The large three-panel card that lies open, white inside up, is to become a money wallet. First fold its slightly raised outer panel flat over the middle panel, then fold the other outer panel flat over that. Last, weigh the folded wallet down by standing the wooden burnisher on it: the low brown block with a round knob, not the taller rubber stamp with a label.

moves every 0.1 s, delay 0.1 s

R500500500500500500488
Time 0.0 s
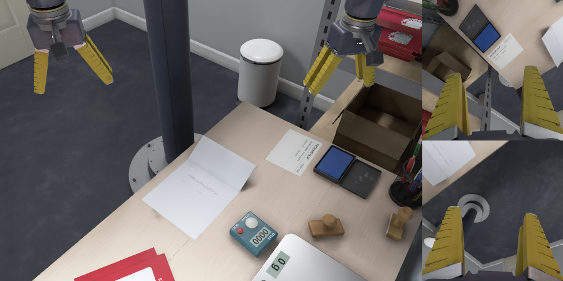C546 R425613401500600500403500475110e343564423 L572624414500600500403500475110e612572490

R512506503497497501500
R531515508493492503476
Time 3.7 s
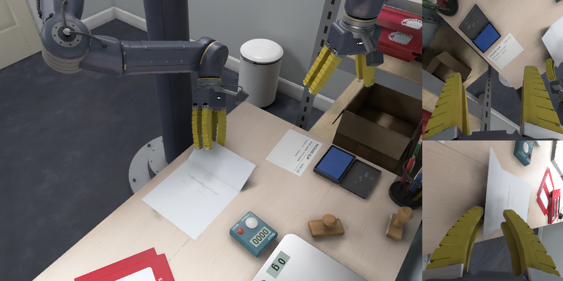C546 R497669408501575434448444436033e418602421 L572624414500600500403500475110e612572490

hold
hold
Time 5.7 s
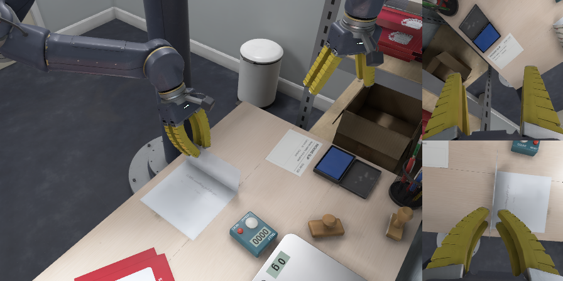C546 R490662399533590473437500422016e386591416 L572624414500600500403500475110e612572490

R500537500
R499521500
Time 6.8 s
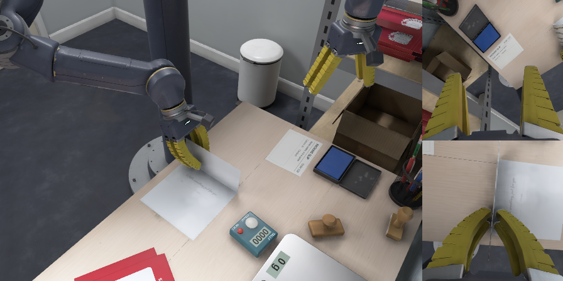C546 R490675398533590473437500422002e387597419 L572624414500600500403500475110e612572490

hold
hold
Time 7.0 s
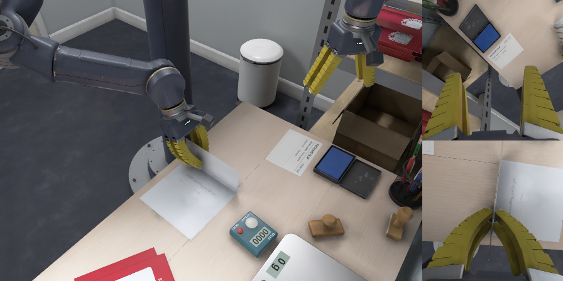C546 R490675398533590473437500422000e387597419 L572624414500600500403500475110e612572490

hold
hold
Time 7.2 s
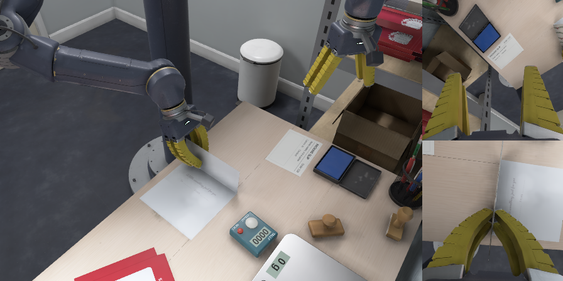C546 R490675398533590473437500422000e387597419 L572624414500600500403500475110e612572490

R499500500506500496500
R499501499512500491500
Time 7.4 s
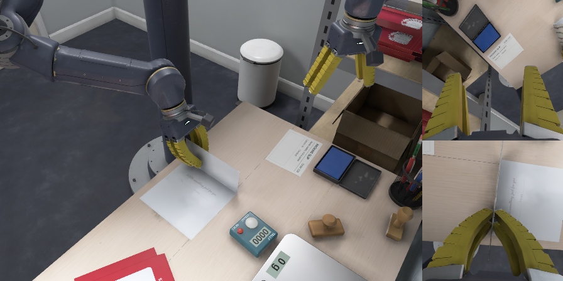C546 R490675399534590474437501422000e387597419 L572624414500600500403500475110e612572490

R498501498514500489500
R498500498514500489500
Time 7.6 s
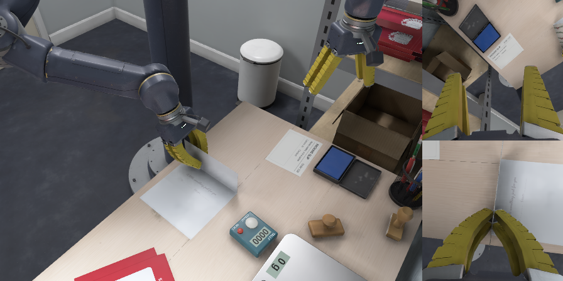C546 R490675398541590483438514423000e385596419 L572624414500600500403500475110e612572490

R498496498514500489500
R497491497514500489500
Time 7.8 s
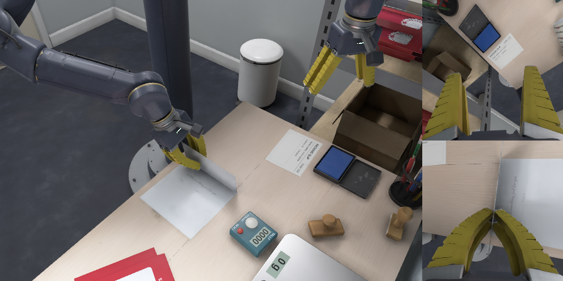C546 R489675398548588492439526425000e381596419 L572624414500600500403500475110e612572490

R497488496514500488500
R497488496514500488500
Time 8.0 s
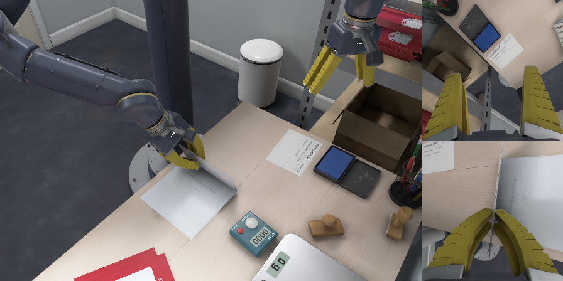C546 R489672397555584501442539429000e379595419 L572624414500600500403500475110e612572490

R497488496514500489500
R496489495514500489500
